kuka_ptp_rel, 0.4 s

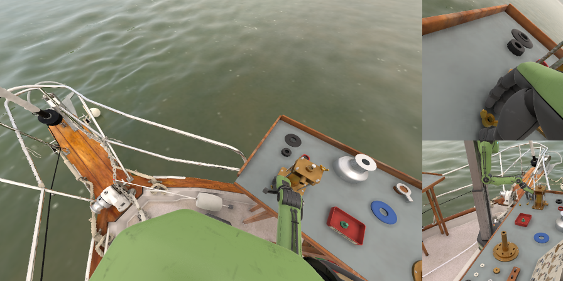R joints -12 9 102 -54 14, 421 -219 15, 0 0 -100, 99 -17 0, 31, tips 15 24 124, 24 70 125, 6 70 125, -10 40 66. Torso joints 920. Base. Camera 116 24 772, 52 19 -83, 34 -94 0

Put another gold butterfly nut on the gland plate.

GRIP(19.0)
SET_thumb({thumb_x 0.0, thumb_y 6.8, thumb_z 0.0})
SET_index({index_x 0.0, index_y -6.8, index_z 0.0})
SET_middle({middle_x 0.0, middle_y -8.5, middle_z 0.1})
